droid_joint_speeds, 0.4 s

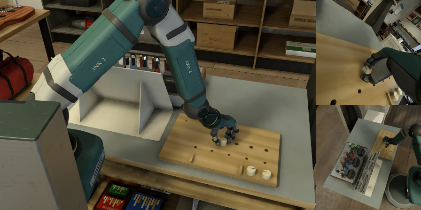R joints 56 45 117 -24 0, 376 -434 36, 4 -6 -100, 57 -82 7, 26, tips 16 28 124, 24 69 125, 6 68 125. Torso joints 668. Base. Camera -436 -345 767, 80 13 -59, 14 -99 -3

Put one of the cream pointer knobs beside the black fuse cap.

[0.00, 0.00, 0.00, 0.00, 0.00, 0.93, 0.001, 0.007, -0.003, 0.000, -0.003, -0.002, 0.000, -0.002, -0.003, 0.000, 0.000, 0.000, 0.000]
